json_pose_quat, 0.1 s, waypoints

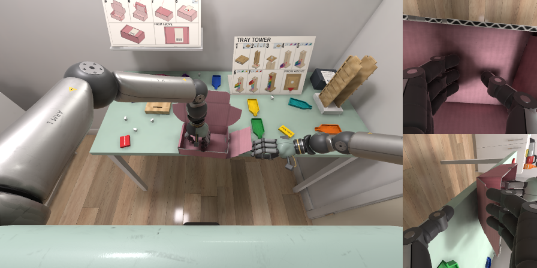R 459 -239 857, 10 84 -53, 6 53 85, 45, tips 0 -32 145, 23 31 147, 0 30 147, -23 31 147. L 539 16 821, 0 0 -100, 10 99 0, 30, tips 0 25 145, 23 -23 147, 0 -23 147, -23 -23 147. Base. Head 0 56. Camera 122 -2 1503, 56 0 -83, 0 -100 0
{"right": {"position": [0.459, -0.239, 0.857], "rotation": [0.028, 0.051, 0.873, 0.484], "gripper": 0.045, "thumb": [0.000, -0.032, 0.145], "index": [0.023, 0.031, 0.147], "middle": [0.000, 0.030, 0.147], "ring": [-0.023, 0.031, 0.147]}, "left": {"position": [0.539, 0.016, 0.821], "rotation": [0.000, 0.051, 0.999, -0.001], "gripper": 0.030, "thumb": [0.000, 0.025, 0.145], "index": [0.023, -0.023, 0.147], "middle": [0.000, -0.023, 0.147], "ring": [-0.023, -0.023, 0.147]}, "base": [0.000, 0.000, 0.000], "head": [0.002, 0.977]}

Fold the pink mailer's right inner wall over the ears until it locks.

{"right": {"position": [0.494, -0.250, 0.852], "rotation": [0.027, 0.051, 0.875, 0.480], "thumb": [0.000, -0.033, 0.145], "index": [0.023, 0.030, 0.147]}, "left": {"position": [0.539, 0.017, 0.811], "rotation": [-0.005, 0.048, 0.999, 0.002], "thumb": [0.000, 0.023, 0.145], "index": [0.023, -0.024, 0.147], "middle": [0.000, -0.026, 0.148], "ring": [-0.023, -0.024, 0.148]}}
